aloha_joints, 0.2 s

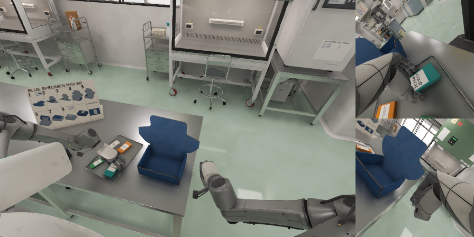R joints 75 76 -118 134 -15 -48 112, 525 -205 164, 24 9 -97, 90 35 26, 0, tips 23 48 87, 19 51 134, 7 47 81, -11 44 72. L joints 65 68 -112 88 -21 34 59, 528 295 20, 7 -4 -100, 8 100 -3, 66, tips 12 -10 134, 25 -92 135, 7 -92 135, -11 -92 131. Torso joints 782. Base. Camera 83 -193 894, 72 19 -66, 28 -96 3
[1.127, 1.193, -1.951, 1.537, -0.365, 0.594, 1.031, 0.63, 0.012, -0.010, 0.134, 0.025, -0.092, 0.135, 0.007, -0.092, 0.135, -0.011, -0.092, 0.131, 1.309, 1.322, -2.064, 2.343, -0.259, -0.844, 1.950, 0.00, 0.023, 0.048, 0.087, 0.019, 0.051, 0.134, 0.007, 0.047, 0.081, -0.011, 0.044, 0.072, 0.782, 0.000, 0.000, 0.000]

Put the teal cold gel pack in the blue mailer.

[1.123, 1.192, -1.947, 1.534, -0.361, 0.596, 1.026, 0.54, 0.013, -0.015, 0.134, 0.025, -0.086, 0.135, 0.007, -0.086, 0.135, -0.011, -0.088, 0.131, 1.310, 1.322, -2.064, 2.343, -0.259, -0.844, 1.950, 0.00, 0.022, 0.048, 0.088, 0.019, 0.052, 0.135, 0.007, 0.048, 0.080, -0.011, 0.043, 0.072, 0.782, 0.000, 0.000, 0.000]
